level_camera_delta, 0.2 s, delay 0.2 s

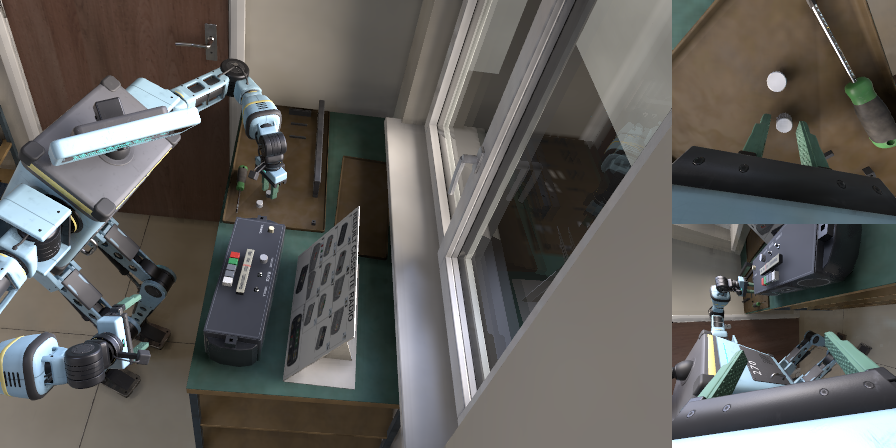R -301 1229 732, 26 52 81, 17 80 -57, 108. L -39 1435 1388, 0 100 1, -63 -1 78, 37. Base. Camera 1461, 10 75 66, 99 -13 0

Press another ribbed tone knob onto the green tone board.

R500500500 L500506500500500500497 B500500500
